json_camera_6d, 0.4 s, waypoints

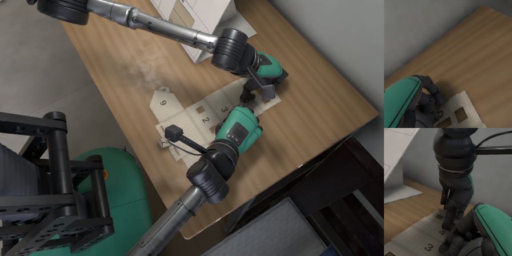R 93 -29 723, 4 -19 98, 66 -73 -17, 0, tips 21 44 81, 17 48 124, 6 43 74, -10 40 66, -22 39 60. L 168 -83 760, 2 49 87, -86 45 -24, 29, tips 16 -17 107, 16 -79 108, 6 -44 74, -10 -40 66, -22 -39 60. Base. Camera 659, -3 -42 -91
{"right": {"position": [0.093, -0.029, 0.723], "rotation": [-0.749, -0.655, -0.100, 0.662, -0.731, -0.167], "gripper": 0.000, "thumb": [0.021, 0.044, 0.081], "index": [0.017, 0.048, 0.124], "middle": [0.006, 0.043, 0.074], "ring": [-0.010, 0.040, 0.066], "little": [-0.022, 0.039, 0.060]}, "left": {"position": [0.168, -0.083, 0.760], "rotation": [0.512, 0.744, -0.428, -0.859, 0.453, -0.240], "gripper": 0.029, "thumb": [0.016, -0.017, 0.107], "index": [0.016, -0.079, 0.108], "middle": [0.006, -0.044, 0.074], "ring": [-0.010, -0.040, 0.066], "little": [-0.022, -0.039, 0.060]}, "base": [0.000, 0.000, 0.000]}

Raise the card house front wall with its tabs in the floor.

{"right": {"position": [0.094, -0.025, 0.731], "rotation": [-0.746, -0.658, -0.097, 0.665, -0.731, -0.154], "gripper": 0.000, "thumb": [0.021, 0.044, 0.081], "index": [0.015, 0.056, 0.127], "middle": [0.006, 0.043, 0.074], "ring": [-0.010, 0.040, 0.067], "little": [-0.022, 0.039, 0.060]}, "left": {"position": [0.165, -0.083, 0.756], "rotation": [0.513, 0.746, -0.425, -0.858, 0.448, -0.251], "gripper": 0.027, "thumb": [0.015, -0.018, 0.107], "index": [0.016, -0.073, 0.108], "middle": [0.006, -0.044, 0.075], "ring": [-0.010, -0.040, 0.066], "little": [-0.021, -0.039, 0.060]}, "base": [0.000, 0.000, 0.000]}
